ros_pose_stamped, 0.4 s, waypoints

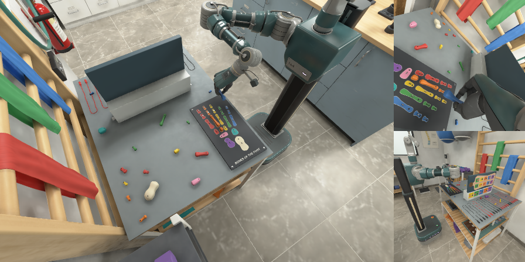R 438 -133 965, -8 -16 -98, 95 -30 -3, 0, tips 15 37 124, 16 59 125, 7 45 63, -10 43 56, -22 42 52. Base. Camera 878 309 1692, -26 -41 -88, -82 58 -2
pose: {position: {x: 0.4384, y: -0.1330, z: 0.9645}, orientation: {x: 0.801, y: 0.592, z: -0.081, w: 0.041}}
gripper: {position: 0.0004}
thumb: {thumb_x: 0.0152, thumb_y: 0.0365, thumb_z: 0.1239}
index: {index_x: 0.0157, index_y: 0.0586, index_z: 0.1252}
middle: {middle_x: 0.0067, middle_y: 0.0452, middle_z: 0.0629}
ring: {ring_x: -0.0100, ring_y: 0.0426, ring_z: 0.0564}
little: {little_x: -0.0221, little_y: 0.0416, little_z: 0.0516}
base: {forward: 0.0000, left: 0.0000, turn_left: 0.000}

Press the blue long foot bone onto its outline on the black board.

pose: {position: {x: 0.4208, y: -0.0639, z: 0.8819}, orientation: {x: 0.817, y: 0.570, z: -0.075, w: 0.049}}
gripper: {position: 0.0000}
thumb: {thumb_x: 0.0162, thumb_y: 0.0449, thumb_z: 0.1212}
index: {index_x: 0.0168, index_y: 0.0504, index_z: 0.1224}
middle: {middle_x: 0.0067, middle_y: 0.0448, middle_z: 0.0628}
ring: {ring_x: -0.0101, ring_y: 0.0426, ring_z: 0.0565}
little: {little_x: -0.0216, little_y: 0.0415, little_z: 0.0520}
base: {forward: 0.0002, left: 0.0000, turn_left: 0.000}
